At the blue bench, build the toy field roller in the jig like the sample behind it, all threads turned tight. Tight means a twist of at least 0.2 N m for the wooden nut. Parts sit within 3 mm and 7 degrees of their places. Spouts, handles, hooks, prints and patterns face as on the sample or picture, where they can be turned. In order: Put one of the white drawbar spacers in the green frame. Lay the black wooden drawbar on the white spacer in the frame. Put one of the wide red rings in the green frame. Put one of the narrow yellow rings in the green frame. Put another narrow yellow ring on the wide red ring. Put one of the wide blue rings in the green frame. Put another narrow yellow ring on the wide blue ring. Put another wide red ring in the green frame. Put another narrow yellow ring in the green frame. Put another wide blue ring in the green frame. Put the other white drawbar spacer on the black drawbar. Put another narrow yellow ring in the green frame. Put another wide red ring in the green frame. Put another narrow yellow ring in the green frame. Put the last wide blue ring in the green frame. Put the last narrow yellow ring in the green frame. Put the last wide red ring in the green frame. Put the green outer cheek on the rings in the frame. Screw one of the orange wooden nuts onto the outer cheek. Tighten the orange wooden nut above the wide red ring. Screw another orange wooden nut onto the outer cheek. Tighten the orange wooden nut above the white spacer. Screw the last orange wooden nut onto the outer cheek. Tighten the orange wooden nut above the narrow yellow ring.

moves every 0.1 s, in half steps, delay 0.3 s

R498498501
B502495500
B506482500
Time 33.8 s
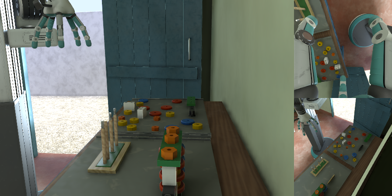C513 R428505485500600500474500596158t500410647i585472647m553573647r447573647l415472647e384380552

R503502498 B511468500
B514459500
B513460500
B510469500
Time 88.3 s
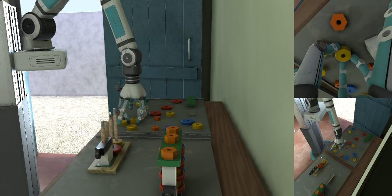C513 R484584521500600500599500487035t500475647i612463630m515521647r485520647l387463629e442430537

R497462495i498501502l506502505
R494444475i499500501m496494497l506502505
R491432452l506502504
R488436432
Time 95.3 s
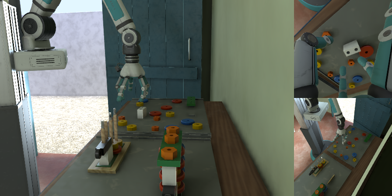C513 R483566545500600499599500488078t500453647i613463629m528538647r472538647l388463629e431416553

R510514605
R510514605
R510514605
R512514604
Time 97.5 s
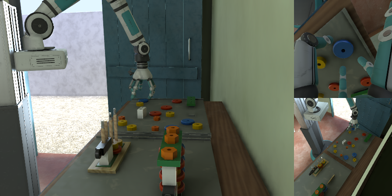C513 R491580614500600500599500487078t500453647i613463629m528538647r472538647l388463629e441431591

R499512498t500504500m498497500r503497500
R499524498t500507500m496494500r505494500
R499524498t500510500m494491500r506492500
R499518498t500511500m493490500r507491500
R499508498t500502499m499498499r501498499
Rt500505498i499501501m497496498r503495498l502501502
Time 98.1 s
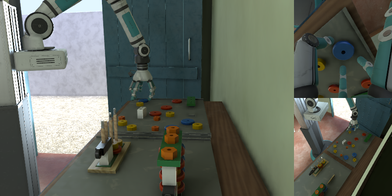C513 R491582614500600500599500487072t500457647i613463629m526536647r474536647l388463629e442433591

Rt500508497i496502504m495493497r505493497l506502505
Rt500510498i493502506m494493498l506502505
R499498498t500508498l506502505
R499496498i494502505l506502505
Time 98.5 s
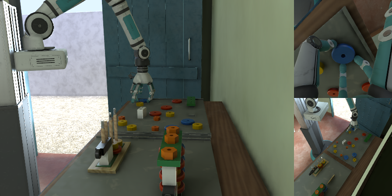C513 R491585614500600500599500487054t500465646i612464630m521528646r479528646l389464630e443435592

R498480497i494502505m496494498l506502505
R498460489i494502505l506502504
R495450463l506502504
R491452430l506502504
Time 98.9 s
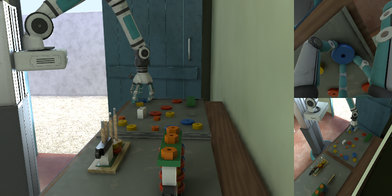C513 R491585614500600500599500487052t500467646i605466636m520528646r480527646l396466636e443434591

R490462409l507502504
R489474400
R487480397
R486480395l504501502
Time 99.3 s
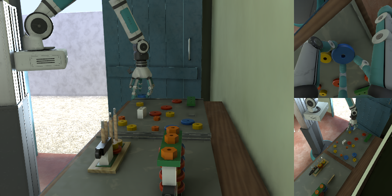C513 R490575604500600500599500487052t500467646i600467640m520528646r480527646l403468641e438425582

R487480394
R488480396
R487480397
R487480397
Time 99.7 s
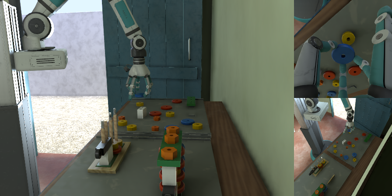C513 R488571584500600500599500487052t500467646i600468640m520528646r480527646l408470644e436421573

R488480396
R487480397
R487480397
R487480397
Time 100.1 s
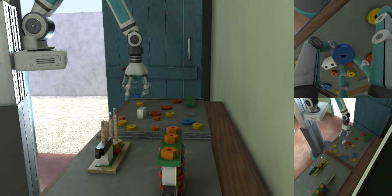C513 R485566561500600500599500487052t500467646i600468640m520528646r480527646l410470645e432417561

R488480396
R490480398
R488480399
R487480397
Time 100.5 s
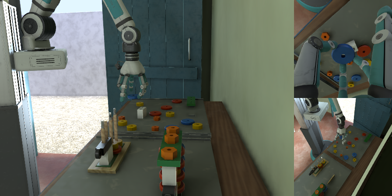C513 R482562538500600501599500487052t500467646i600468640m520528646r480527646l410470645e428414550

R487478397
R487480397
R488480399
R488480399
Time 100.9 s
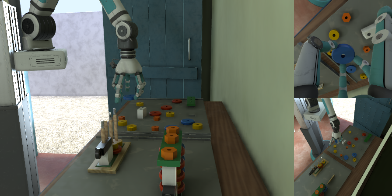C513 R480558515500600501599500487052t500467646i600468640m520528646r480527646l410470645e424414540

R486480400
R486480400
R488480399
R488480399
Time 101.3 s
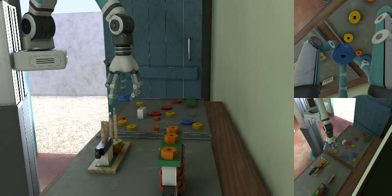C513 R478553489500600501599500487052t500467646i600468640m520528646r480527646l410470645e421417529

R487480402
R488484410
R490494433
R493502459
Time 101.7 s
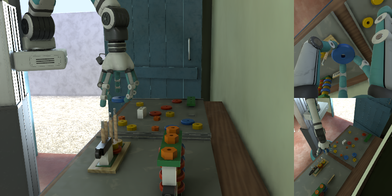C513 R476550469500600501599500487052t500467646i600468640m520528646r480527646l410470645e420420521

R496502483
R498500497
Rt500508497m496493497r505496499l501501500
hold
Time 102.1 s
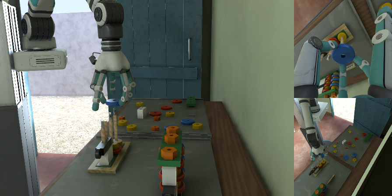C513 R474549453500600500599500487052t500467646i600468640m520528646r480527646l410470645e420425514

hold
hold
R498498504
R497498507
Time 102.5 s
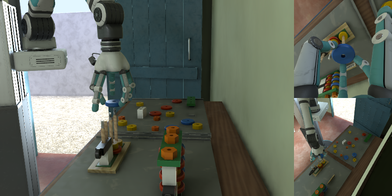C513 R474549452500600500599500487052t500467646i600468640m521528646r481528646l411471645e420425514

hold
hold
Rm495494498r504494498
hold
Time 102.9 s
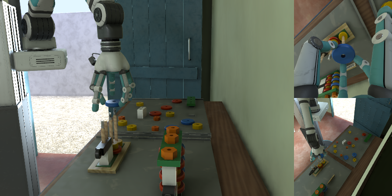C513 R474549453500600500599500487052t500467646i600468640m521528646r481528646l411471645e420424514

R498502501
R498510501
R498516501
R498520501
R498526501
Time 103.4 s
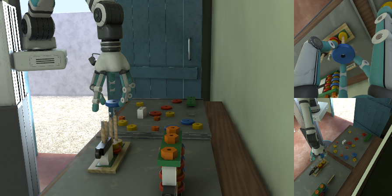C513 R474550453500600500599500487052t500467646i600468640m521528646r481527646l411471645e420425514

R498532501
R498542501
R498554504
R499564503
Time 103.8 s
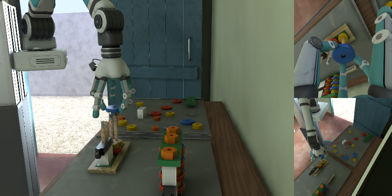C513 R474554453500600500599500487052t500467646i600468640m521528646r481527646l411471645e422427512

R498566501
R497558502
R497542502
R498524501
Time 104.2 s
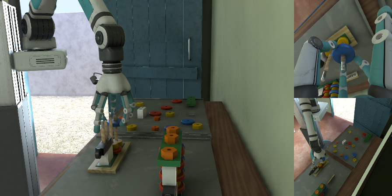C513 R474567453500600500599500487052t500467646i600468640m520528646r480527646l411471645e425433508

R498508501
hold
hold
Rt500504499m497496499r502497499
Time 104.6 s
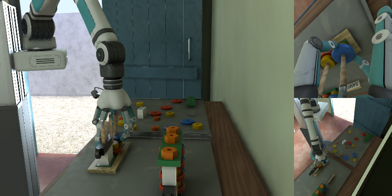C513 R474577453500600500599500487052t500467646i600468640m520528646r480527646l411471645e428439505

Rt500501500m500499500r500499500
Rt500499500m500501500r500501500
R499494503m500501500r500501500
R499478503t500499500m501501500r500501500
R498458501r499501500
R498428501t500495500m503503500r497503500
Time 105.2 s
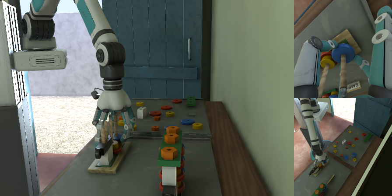C513 R474577453500600500599500487054t500465646i600468640m521529647r480528647l411471645e428439505

R498410504t500494500i506498495m503504500r496505500l489496494
R497410521l487496492
R497428544i507498494l484495490
R498474572i509497493l486495490
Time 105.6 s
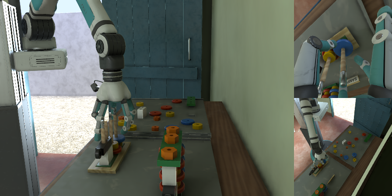C513 R474568453500600500599500487057t500464646i600468640m522530647r479530647l411471645e425434508

R498518591l489496492
R498538598
R497538599i502499498l497499497
R495538600
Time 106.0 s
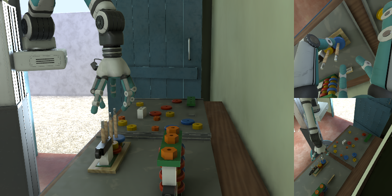C513 R473554462500600500599500487067t500459646i607465634m525533647r476534647l394466635e421423517

R497538599l499500499
R496538598i501500499
R496538598l497499498
R496538595l497499497
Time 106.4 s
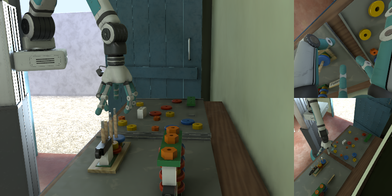C513 R473563484500600500599500487067t500459646i612463630m525533647r476534647l389464631e424420524

R496538588
R496534562
R497528533
R499516513
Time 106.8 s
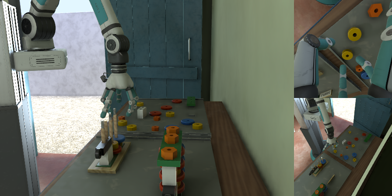C513 R472573508500600499599500487067t500459646i613463629m525533647r476534647l388464630e431421533

hold
hold
R497498499
hold
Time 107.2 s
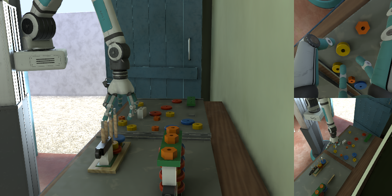C513 R472578515500600500599500487067t500459646i613463629m525533647r476534647l387463629e434423534

hold
hold
R497500499
hold
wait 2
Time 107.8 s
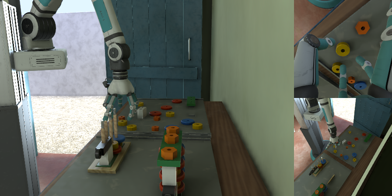C513 R472578515500600500599500487067t500459646i613463629m525533647r476534647l387463629e434423534

R497508499t500503500m497497500r502496500
R497518499t500507500m495494500r504494500
R497522499t500509500m494492500r506491500
R500518500t500511500m493491500r507491500
R500514500t500511500m493490499r507490499
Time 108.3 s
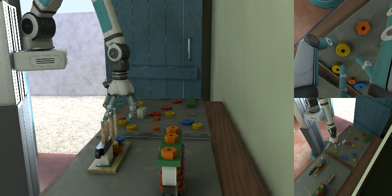C513 R472580514500600500599500487063t500461646i613463629m523532647r476532647l387463629e435425533

R498510501t500504500m499498499r501498499
Rt500504498i498501502m497496498r503496498l502501502
Rt500507497i494502505m496494497r505494497l506502505
Rt500508496m494493497r506493497
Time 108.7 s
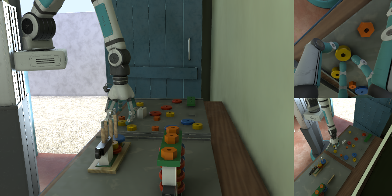C513 R472584514500600500599500487037t500474647i613463629m516522647r484522647l387463629e437428532

Ri494502505m495494498l506502505
Rt500507497i494502505l506502505
R497496499i494502505l506502505
R497480499i494502504l506502504
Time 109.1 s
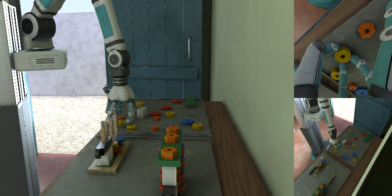C513 R472584514500600500599500487034t500475645i608465633m515520646r485520646l392465633e437428532

R498460494i494502504l506502504
R498440475i493502504r504494498l507502504
R499428453i493502504l507502504
R500428433i493502504l507502504
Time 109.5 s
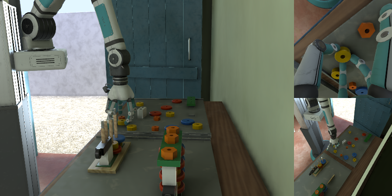C513 R472582514500600500599500487034t500475645i601468639m515520646r485520646l399467639e435425533

R500434422i493502503l507502503
R500438417
R500440415
R501446412
